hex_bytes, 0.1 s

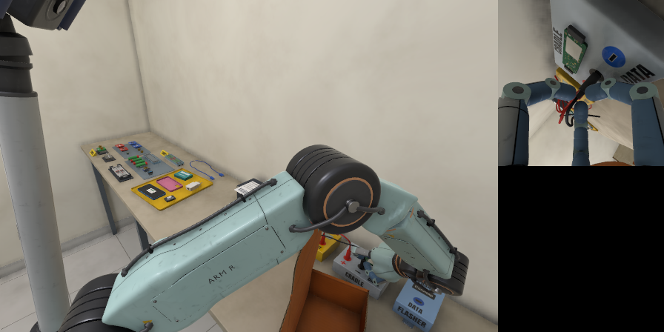R 343 554 529, -16 66 73, -82 33 -48, 15, tips 0 -16 133, 13 7 132, -13 8 133. Base. Camera 629, 0 43 90, 100 -1 0

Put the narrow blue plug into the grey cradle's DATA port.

80080A7637DA8517FEDA88007BF80083682580A7CB8277FF800800800
